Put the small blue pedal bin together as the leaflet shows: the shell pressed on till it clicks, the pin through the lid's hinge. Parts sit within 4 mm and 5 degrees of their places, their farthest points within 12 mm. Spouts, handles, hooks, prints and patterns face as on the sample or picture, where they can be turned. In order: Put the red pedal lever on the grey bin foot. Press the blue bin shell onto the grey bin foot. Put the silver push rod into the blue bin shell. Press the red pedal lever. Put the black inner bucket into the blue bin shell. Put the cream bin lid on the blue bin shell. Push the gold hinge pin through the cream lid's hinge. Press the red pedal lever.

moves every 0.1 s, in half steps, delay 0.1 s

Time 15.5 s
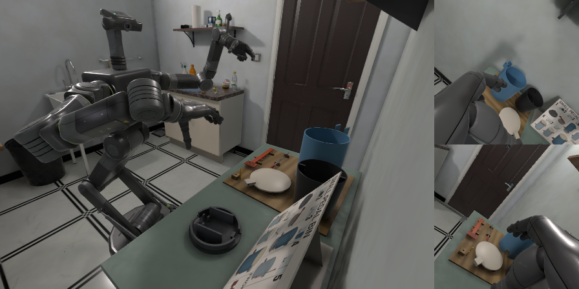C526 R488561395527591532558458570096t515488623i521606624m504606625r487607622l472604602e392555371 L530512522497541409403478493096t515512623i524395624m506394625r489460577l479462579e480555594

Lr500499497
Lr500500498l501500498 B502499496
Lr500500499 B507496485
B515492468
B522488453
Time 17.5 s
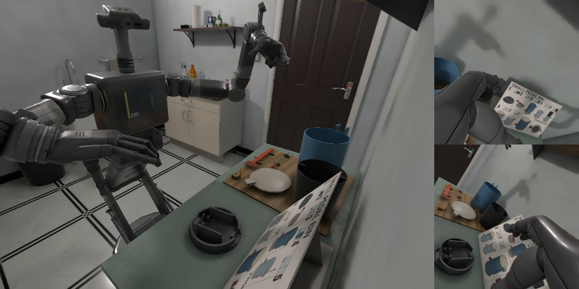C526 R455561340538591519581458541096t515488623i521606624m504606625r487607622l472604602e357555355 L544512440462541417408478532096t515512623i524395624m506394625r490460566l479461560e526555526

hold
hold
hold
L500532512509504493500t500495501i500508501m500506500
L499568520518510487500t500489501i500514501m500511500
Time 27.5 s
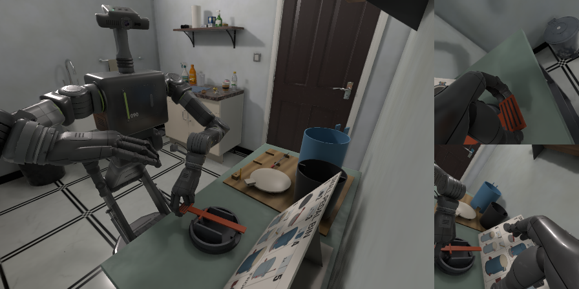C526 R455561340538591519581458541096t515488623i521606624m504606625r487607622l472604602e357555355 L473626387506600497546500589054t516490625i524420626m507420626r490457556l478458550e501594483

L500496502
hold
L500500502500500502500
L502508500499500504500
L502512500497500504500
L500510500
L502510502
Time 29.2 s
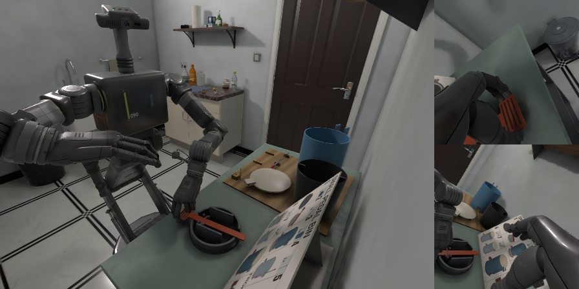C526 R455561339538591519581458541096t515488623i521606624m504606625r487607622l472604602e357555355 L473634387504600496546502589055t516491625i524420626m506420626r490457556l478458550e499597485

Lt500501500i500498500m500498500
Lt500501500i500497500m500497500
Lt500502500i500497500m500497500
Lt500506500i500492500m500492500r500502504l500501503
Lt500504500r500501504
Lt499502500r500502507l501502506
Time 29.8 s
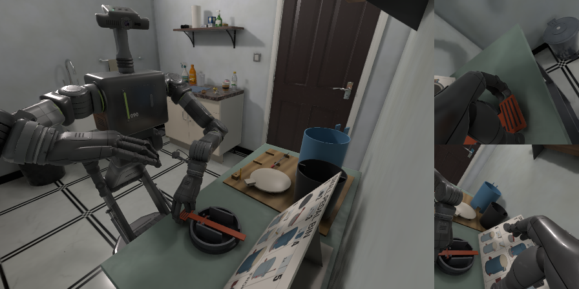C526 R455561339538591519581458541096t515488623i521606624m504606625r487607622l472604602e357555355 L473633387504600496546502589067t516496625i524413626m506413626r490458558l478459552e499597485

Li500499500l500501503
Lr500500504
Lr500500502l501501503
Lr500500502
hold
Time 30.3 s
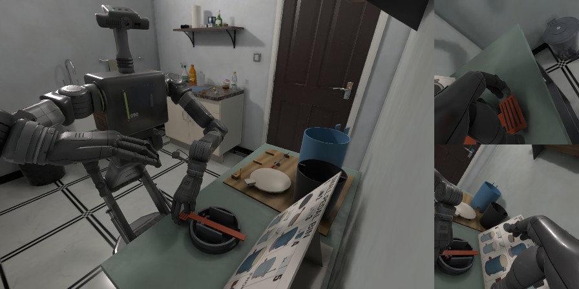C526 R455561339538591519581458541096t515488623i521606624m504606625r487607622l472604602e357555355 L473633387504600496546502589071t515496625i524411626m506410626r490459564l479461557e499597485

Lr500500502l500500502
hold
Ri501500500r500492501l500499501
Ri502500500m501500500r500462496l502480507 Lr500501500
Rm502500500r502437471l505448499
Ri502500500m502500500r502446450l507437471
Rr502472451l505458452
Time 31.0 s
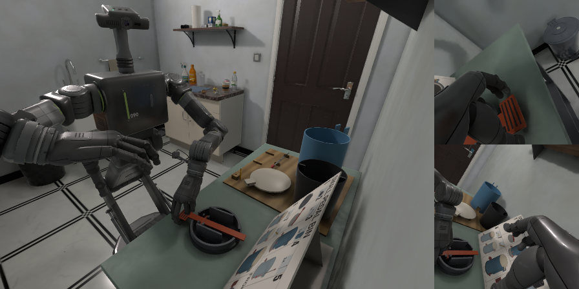C526 R455561339538591519581458541096t515488623i523605624m505606625r487567616l474581609e357555355 L473633387504600496546502589071t515496625i524411626m506410626r490460566l479461560e499597485

Rr501495472l502486460
Rl500500484
Rr500501497l501500498
Rt500505501i500491501m500494500r500500498l501500497 L500494502
Rt500511501i500486501m500489500r500500499 L500484502
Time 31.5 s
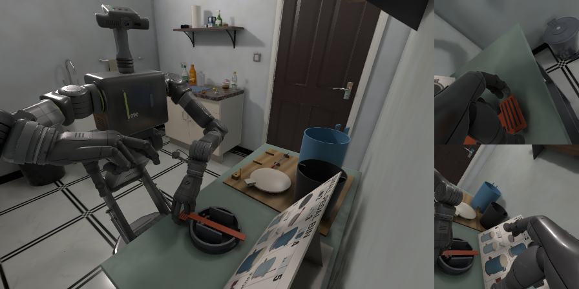C526 R455561339538591519581458541096t515488623i524605624m506606625r490540567l479538563e357555355 L473633387504600496546502589071t515496625i524411626m506410626r490460566l479461560e499597485

Rt500511501i500486500m500488500 L500464502
Rt500513500i500489500m500488500 L500442502
Rt500512500i500488500m500488500 L511426510500496502500t500496500i500504500m500505500
Rt500513500i500487500m500488500 L531418521498490502500t500490500i500510500m500511500
Rt500513500i500488500m500488500 L555426535493484503500t500490500i500511500m500512500
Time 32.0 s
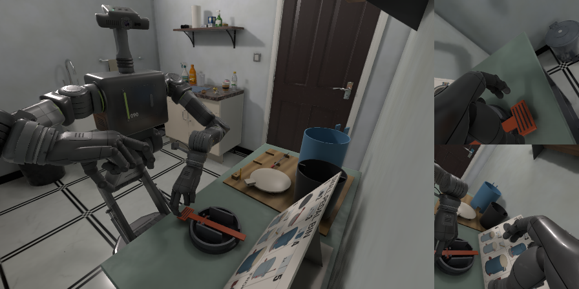C526 R455561339538591519581458541068t515504624i524586625m506589625r490540566l479539560e357555355 L474622387503600496545502589069t515496625i524411626m506411626r490460566l479461560e502593483

Rt500512500i500488500m500488500 L573446548493480505500t500490500i500511500m500512500
Rt500510500i500488500m500488500 L586462556493478503500t500491500i500512500m500513500
Rt500509500i500495500m500488500 L590468557493480503500t500491500i500513500m500512500
Rt500509500i500495500m500495500 L588470555493480503500t500490499i500506499m500507499
Rt500503500i500498500m500495500 L588470555493480503500t500498499i499503499
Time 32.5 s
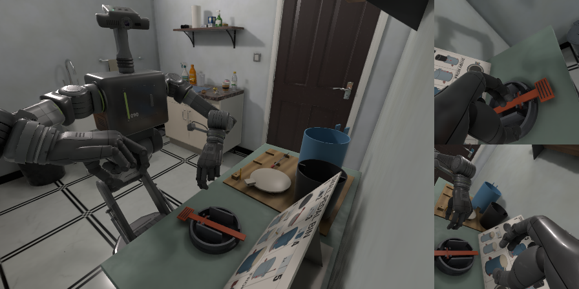C526 R455561340538591519581458541033t515521624i524567625m506571625r490540566l479539560e357555355 L494608400501599490528509595035t515481625i524430626m506431626r490460566l479461560e511590499

Rt500503500 L588470557493478503500t501490498i499507499m500507498r500499498l500500498
Ri500498499m500498499 L588468557491478503500t500497500i500502500m500501500r500499500l501500500
Rt500509498i499495499m500496498r500500498l500501499 L588470557492480501500l501500500
Rt500501500i500499500m500499500r501500500l500501500 L590470557492480501500t500500501i500499500m500499500r500500501l500500501
Rt500505499i500498500m500497500r500500499l500500499 L588470557494480501500t501491498i499505499m500504498r500500498l500500498e511478556
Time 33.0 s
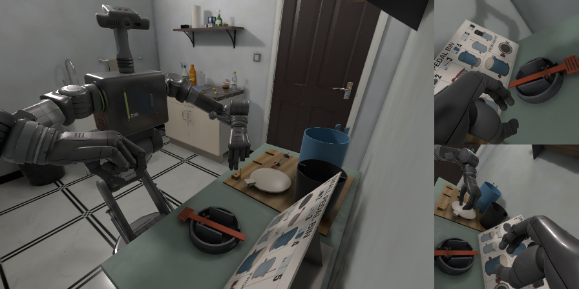C526 R455561340538591519581458541022t515528624i524564625m506565624r490540566l479539559e357555355 L519600414502599483508517598021t515472624i524436625m506436625r490459566l479461559e516587517

Rt500498501i500503501m500501501r500500501l500500501 L588470557494478501500t500499500i500500501m500501500r500501500l499500500
L588470555492478501500i500498501m500498501l500500501
Rl500500501 L590470555492480501500r500500501l500500501
Rt500499500 L588470557492480499500
L588468557492478499500
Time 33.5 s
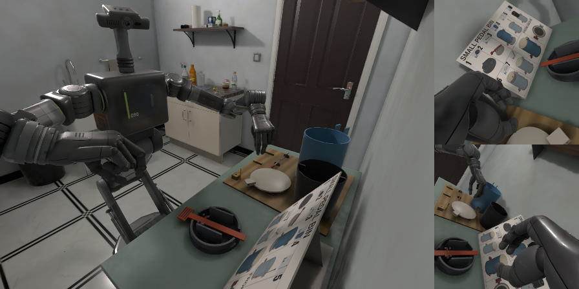C526 R455561340538591519581458541021t515529624i523565626m506565625r490540566l479539560e357555355 L543592429505597477489524596021t515471624i523435626m506435625r490460566l478461560e518582531

L588470557492478499500
L588470557492478499500
L586470556492480499500
L586468554492480497500
L588468555492478497500
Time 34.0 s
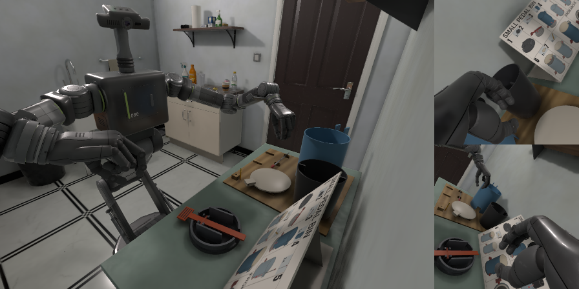C526 R455561340538591519581458541022t515529624i523565626m506565625r490540566l478539560e357555355 L568584444511595471470531590022t515472624i523434626m506435625r490460566l478461560e519577539

L588468555492478497500
L586472554492478497500
L586472556492478497500
L581486553495480495500
L568508543495482495500
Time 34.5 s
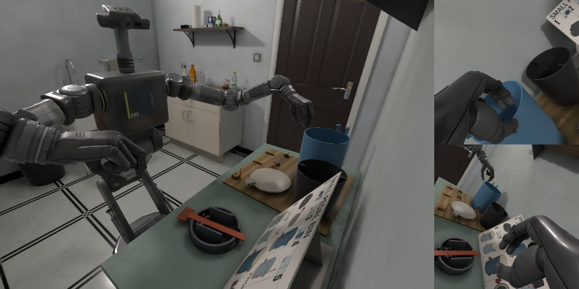C526 R455561340538591519581458541022t515529624i523565626m506565625r490540566l478539560e357555355 L593576458519592467453538580022t515472624i523434626m506435625r490460566l478461560e520573539

L546520530494486497500
L518512513498492498500
hold
hold
L498498502
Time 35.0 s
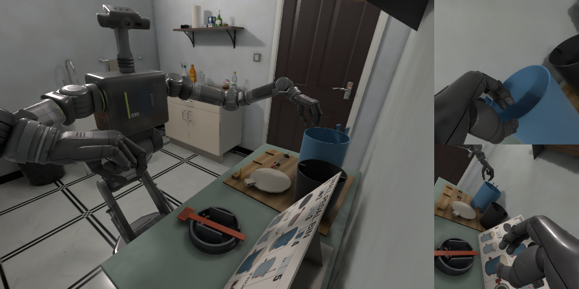C526 R455561340538591519581458541022t515529624i523565626m506565625r490540566l478539560e357555355 L604579465524591466446541573022t515472624i523434626m506435625r490460566l478461560e520573539

hold
L498500502
L496516501498500500500
L493534503
L495540503e492516513
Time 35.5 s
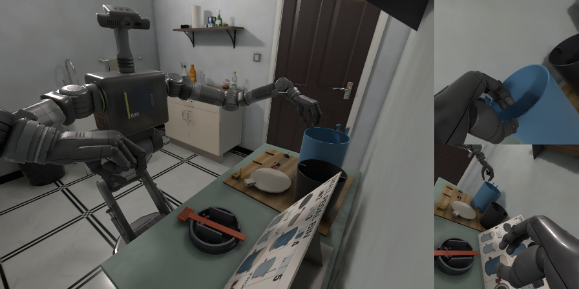C526 R455561340538591519581458541022t515529624i523565626m506565625r490540566l478539560e357555355 L604580465525591466446542573022t515472624i523434626m506435625r490460566l478461560e520574540

L498538502e492512509
L498538502
L498534500
L498520500
L498504502
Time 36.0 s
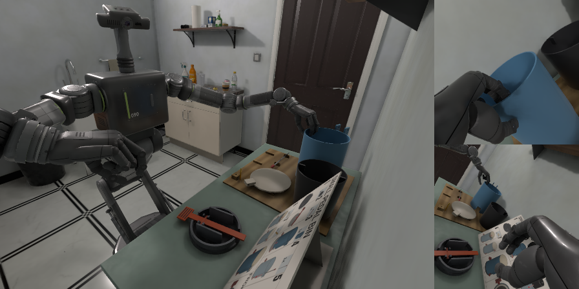C526 R455561340538591519581458541022t515529624i523565626m506565625r490540566l478539560e357555355 L603591465525591466446542573022t515472624i523434626m506435625r490460566l478461560e518578541

hold
Lt500498500i500504499m500503500
Lt500495500i500506499m500505500
Li500506500m500505500
Lt500496500i500504500m500505500
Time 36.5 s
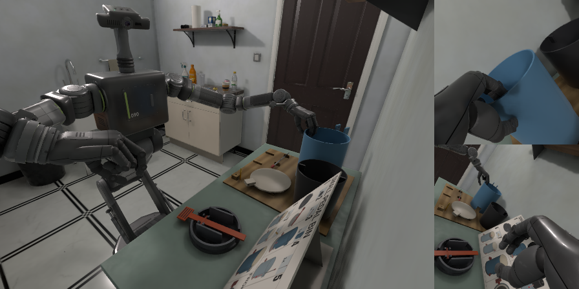C526 R455561340538591519581458541022t515529624i523565626m506565625r490540566l478539560e357555355 L603592465525591466446542573015t515469624i523439625m506438625r490460566l478461560e518578542

Lt500497500i500504500m500505500
Lt500497500i500505500m500505500
Lt500497500i500505500m500505500
Lt499496500i500505500m500501500
Lt499496500i500505500
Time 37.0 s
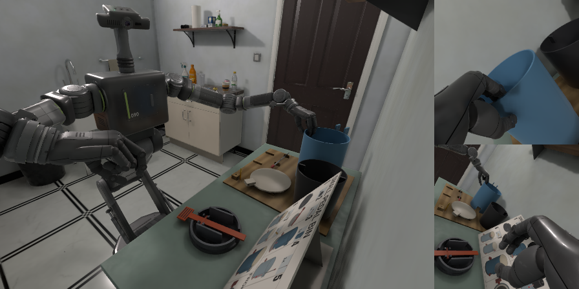C526 R455561340538591519581458541022t515529624i523565626m506565625r490540566l478539560e357555355 L603592465525591466446542573004t516464624i524445626m507444626r490460566l478461560e518578542

Lt500497499i500502499m500503498
Lt501489496i498506497m499508497r500500498l500500498
Lt503480492i497510495m499511495r500500497l501500497
Lt503478491m499512494
Li498509497m499512494r500500497l501499497
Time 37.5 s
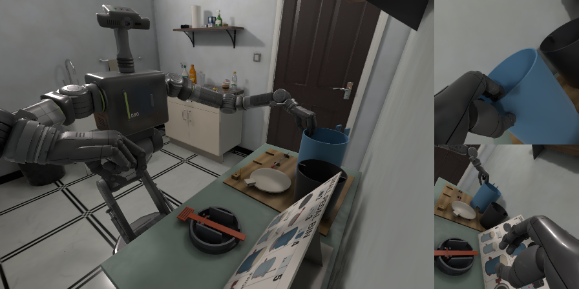C526 R455561340538591519581458541022t515529624i523565626m506565625r490540566l478539560e357555355 L603592465525591466446542573000t515462624i523448625m506445625r490460564l479461557e518578542

Lr500500497
Ll500500498
Lm499512494r500500497l500500498
hold
Lr500499497l500499498
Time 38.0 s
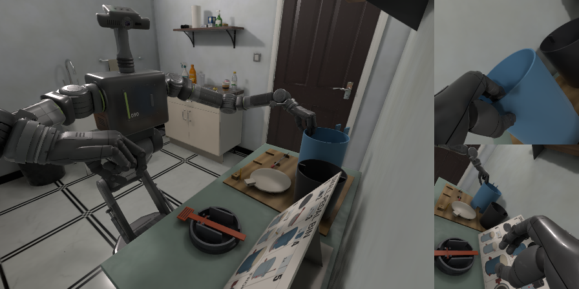C526 R455561340538591519581458541022t515529624i523565626m506565625r490540566l478539560e357555355 L603592465524591466446542573000t515462624i523448625m506446625r490460560l479460554e518578541

L498498500
hold
Lr499499499l500499499
hold
hold
L498486502r500499499l500499499
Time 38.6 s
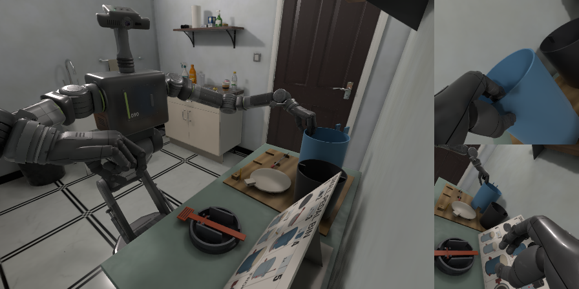C526 R455561340538591519581458541022t515529624i523565626m506565625r490540566l478539560e357555355 L603592465524591466446542573000t515462624i523448625m507446625r490458557l478459552e518578541

L496468501
L497436504498506498500
L495410505496512497500
L486394510496518497500
L475392514496522497500
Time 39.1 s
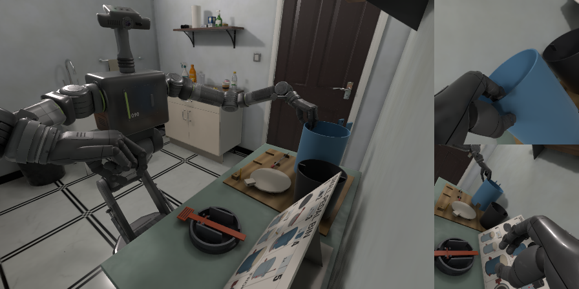C526 R455561340537591519581458541022t515529624i523565626m506565625r490540566l478539560e357555355 L603581465523591465449542576000t515462624i523449625m507446625r490458556l478458551e520574540

L457398515496524497500
L438412510496524497500
L418432503496522499500
L406454495498520500500
L397476487498522500500e485508542
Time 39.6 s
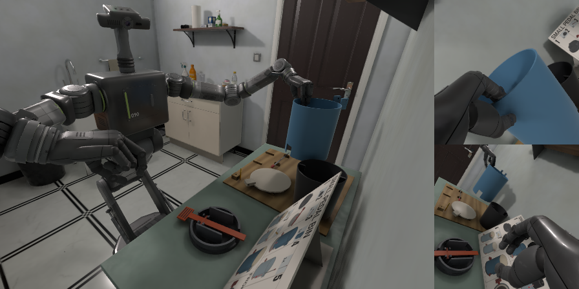C526 R455561340538591519581458541022t515529624i523565626m506565625r490540566l478539560e357555355 L589557468516590460467543584000t515463624i523449625m507447625r490458556l478458551e521566543

L395492483496522499500
L396506477496524499500
L397512471496526501500
L401518460496526501500
L407520447496526501500
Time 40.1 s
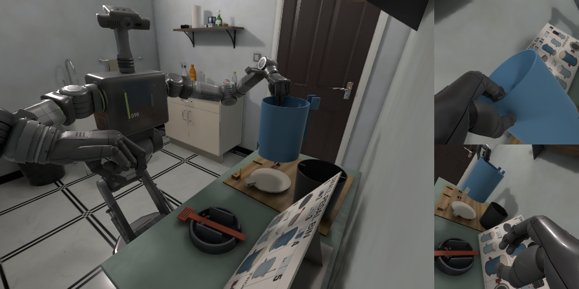C526 R455561340538591519581458541022t515529624i523565626m506565625r490540566l478539560e357555355 L561556462508590457486544589000t515463624i523449625m507447625r490458556l478458551e517569552

L417520436496528501500t504478491i499507497r500499500
L427520427496530499500
L433520422496530499500
L436520421496528501500
L432520420496528501500
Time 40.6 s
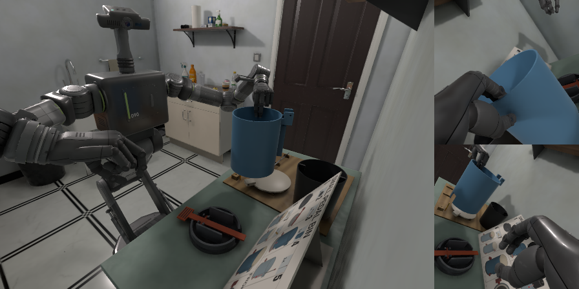C526 R455561340538591519581458541022t515529624i523565626m506565625r490540566l478539560e357555355 L539563444496589456510545589000t515463624i523449625m507446626r490457556l478458551e518576542

L429520428496528499500
L428516442496526499500
L432514455496522501500
L457506475498514502500
hold
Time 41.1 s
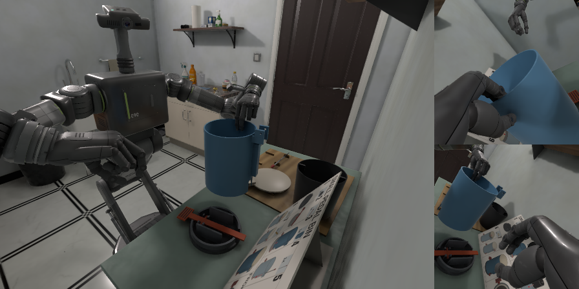C526 R455561339538591519581458541022t515529624i523565626m506565625r490540566l478539560e357555355 L520569425485589457532546583000t515463624i523449625m507446626r490457556l478458551e519582525

hold
L501496506496498501500
hold
hold
Lm498512493 B500499500
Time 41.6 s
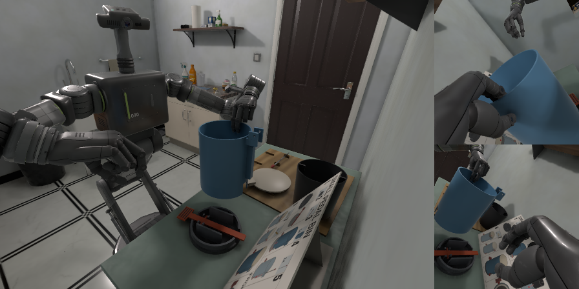C526 R455561340538591519581458541022t515529624i523565626m506565625r490540566l478539560e357555355 L518570424484589457533546583000t515463624i523449625m507446626r490457556l478458551e519582524

B503492500
B509479500
L497496495498500502500 B514465500
L494496485 B517456499
Lt505478491m502510495 B519452499
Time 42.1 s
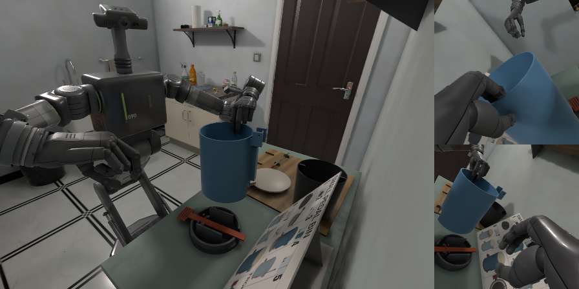C526 R453560333537591518581458542022t515529624i523565626m506565625r490540566l478539560e355555346 L516570417483588456532547582000t515463624i523448625m504447625r490457556l478458551e516583515

B518454499
B514463500
Lm499511494 B509476500
B504491500
Lm498512493
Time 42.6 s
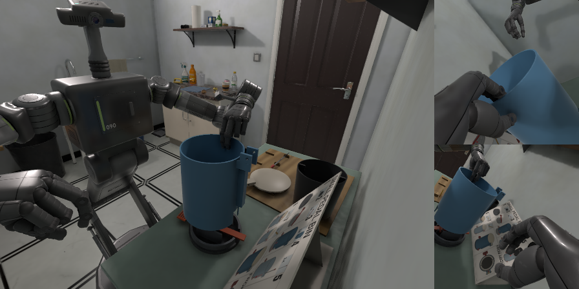C526 R444562307538590520581457541022t515529624i523565626m506565625r490540566l478539560e347555324 L508570391483589457533546583000t516462624i523448625m507446626r490457556l478458551e509583493

hold
hold
hold
hold
hold
